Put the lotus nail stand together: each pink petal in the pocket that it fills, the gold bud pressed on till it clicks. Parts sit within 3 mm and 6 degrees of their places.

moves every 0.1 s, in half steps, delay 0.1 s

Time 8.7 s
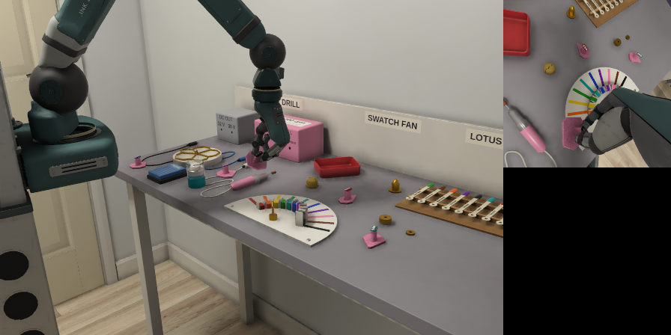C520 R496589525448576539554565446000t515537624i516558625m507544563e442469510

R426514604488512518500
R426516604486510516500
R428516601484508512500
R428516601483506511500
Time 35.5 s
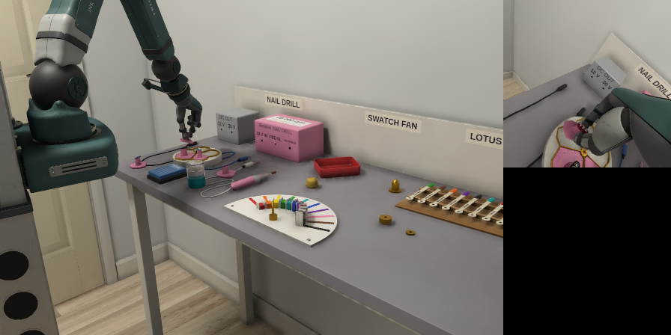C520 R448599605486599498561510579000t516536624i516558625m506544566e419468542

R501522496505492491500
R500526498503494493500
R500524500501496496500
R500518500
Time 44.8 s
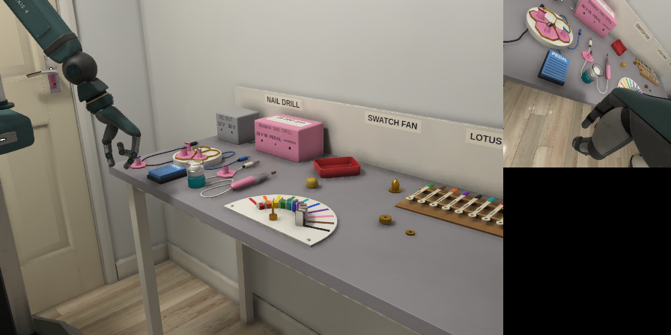C520 R416594533475595479592530525009t515530624i515564625m507544574e347467535

R500502571489446520500
R498502571488444518500
R498500571490444518500
R498500569490446518500
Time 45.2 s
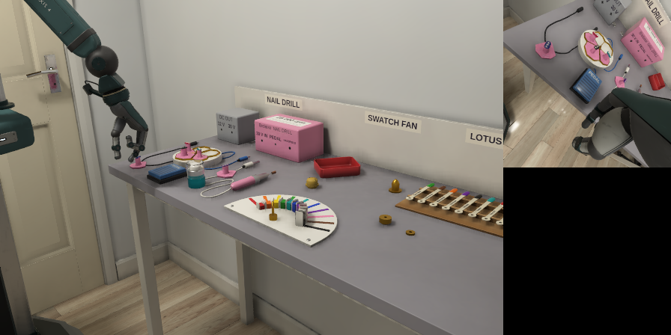C520 R416594547475588460569545557009t515530624i515564625m507544574e352469542

R498502569490446518500
R498502569490444518500
R498502567492444517500
R495500565492446517500
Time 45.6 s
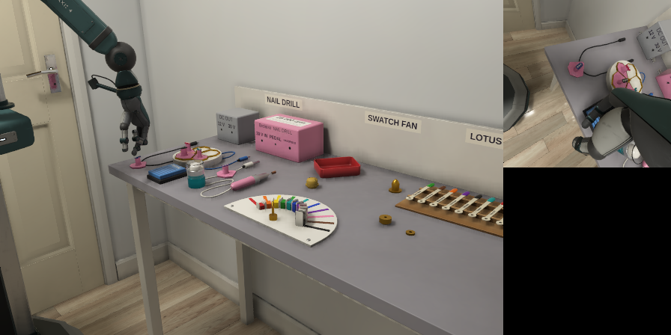C520 R416594561484582446533556576009t515530624i515564625m507544574e356473550

R495500563493446519500
R497502563495446519500
R497502563494446517500
R497504561495446519500
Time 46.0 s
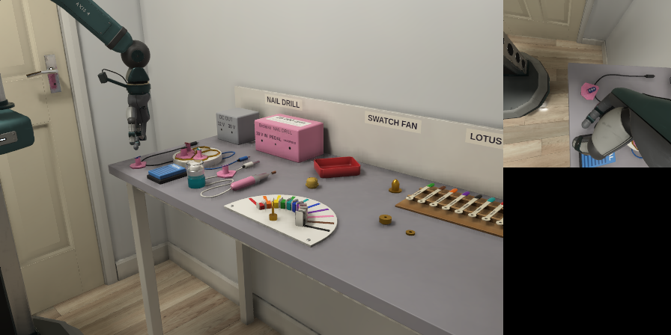C520 R416594575498578438492562578009t515530624i515564625m507544574e360479559

R497508561497448519500
R497514561497448519500
R496518559497448521500
R498522559497450521500
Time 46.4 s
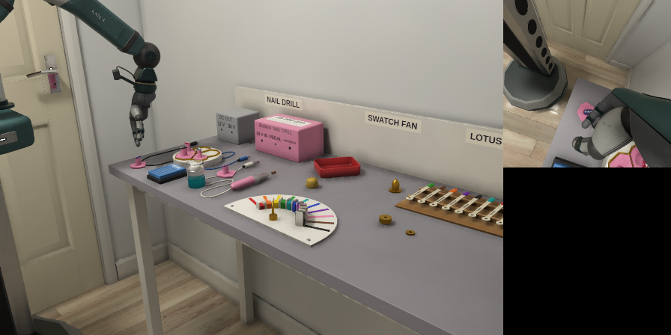C520 R415597589511577437453560565009t515530624i515564625m507544574e364487569

R498524559499452520500
R498524555499454520500
R499524547501462518500
R499524535500470514500
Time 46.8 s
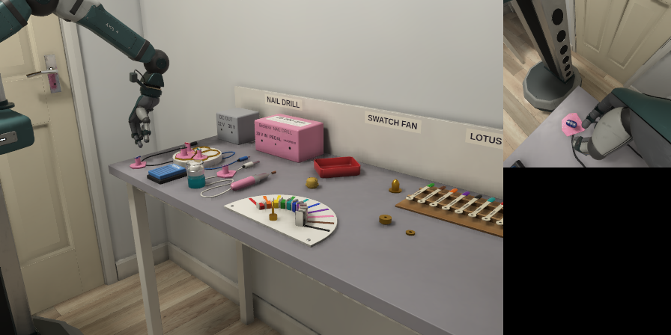C520 R415601600519579441428552546009t515530624i515564625m507544574e366496577

R499520520501482508500
R501514506
R500508500
hold
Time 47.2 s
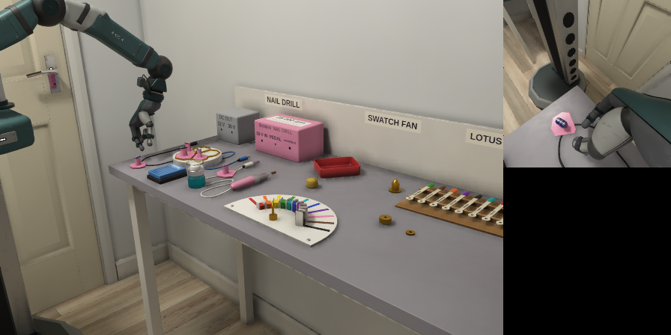C520 R415605604522580444421548538009t515530624i515564625m507544574e368503581

hold
hold
R497502490
R493504479500502500500
R490508471500504500500
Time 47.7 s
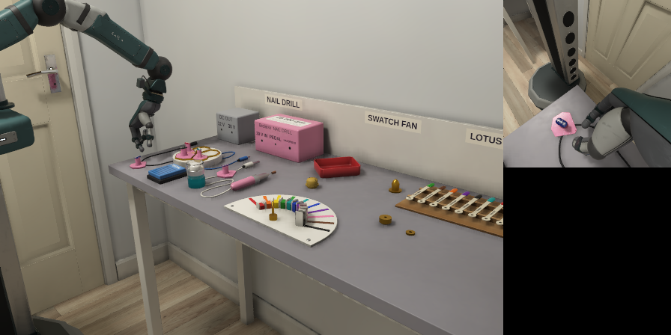C520 R414606603522580444421548538009t515530624i515564625m507544574e368502580

R487510468500504500500
R487514469500504500500
R490516473500504500500
R493516483
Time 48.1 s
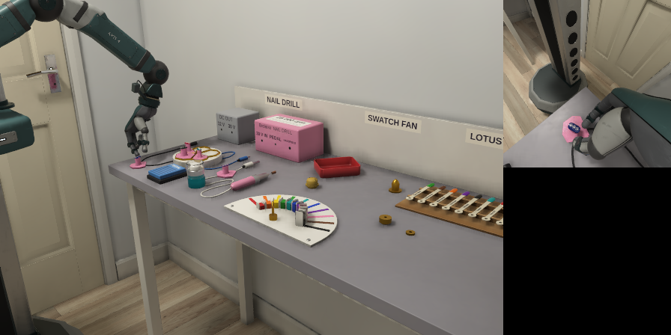C520 R412608597520580443422548540009t515530624i515564625m507544574e368500578

R497516490
R497512496
R500506498
hold
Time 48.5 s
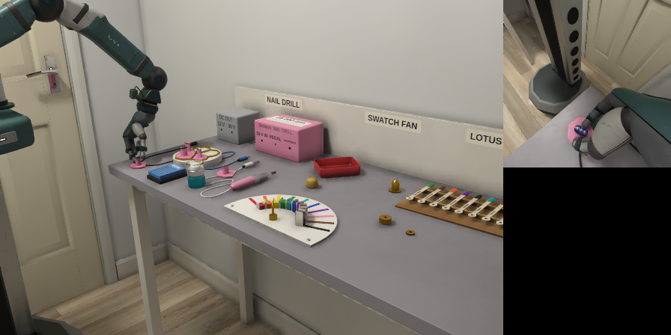C520 R411612594519580443423548541009t515530624i515564625m507544574e369500577

R500502500
hold
hold
Ri500501500
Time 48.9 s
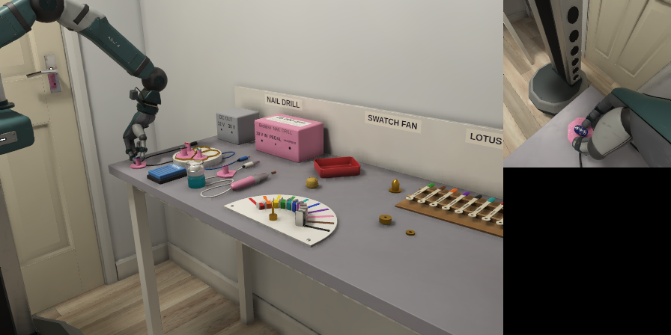C520 R411612594519580443423548541009t515530624i515564625m507544574e369500577

Rt500504500i501496500
R500500498500502500500
Ri500496500
R502500498t500501500
Rt500502499i500497499
Rt500506498i501494498m500500498
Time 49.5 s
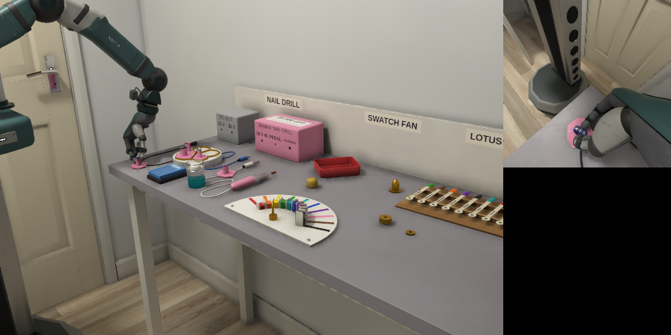C520 R412612594519580443423548542005t515532624i515561625m507544574e369500577

Rt501509497i502491497m500500497
R498494500
R500486500t501508498i501493498m500500497
R500476500m500500497
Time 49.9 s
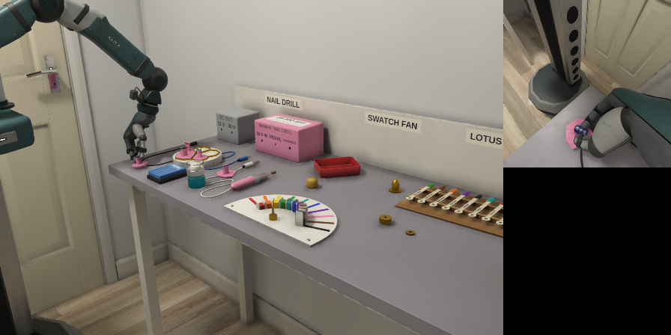C520 R411611594519580443423548542001t516535623i517558624m507544571e369500577

R500468500m500500497
R498466500i501493498m500500497
R498470500m500500497
R500482500i501492498m500500497
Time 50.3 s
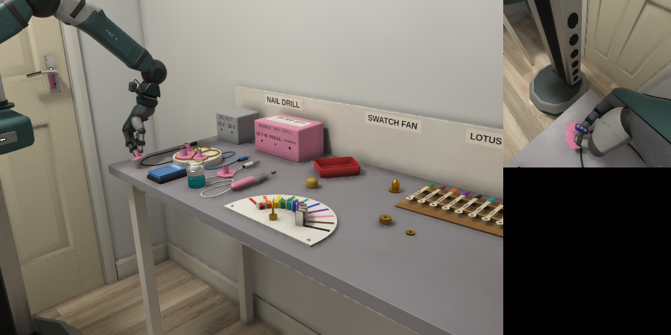C520 R411605594519580443423548542000t516536623i516558625m507544567e367496576

hold
Rt500507498m500500497
hold
R500498500498502500500
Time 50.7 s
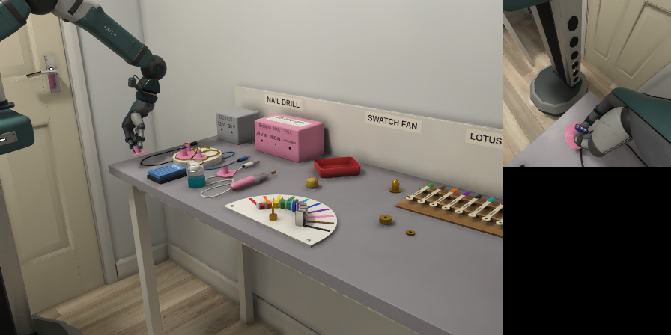C520 R412603594519580443423548542000t516536623i516557625m507544565e367495575

R502496502498504498500
R507492503499510494500
R515480504498522488500
R523470507497536482500
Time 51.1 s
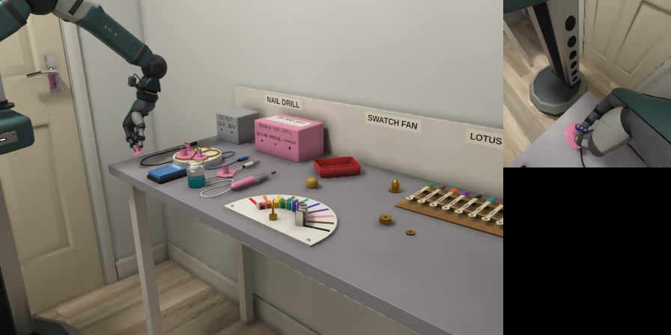C520 R412602594518579442425550544000t515536623i516558625m507544563e366495575

R529464508497546478500
R532464510499552476500i502492497m500501500
R534468509501554476500
R533474507501554478500
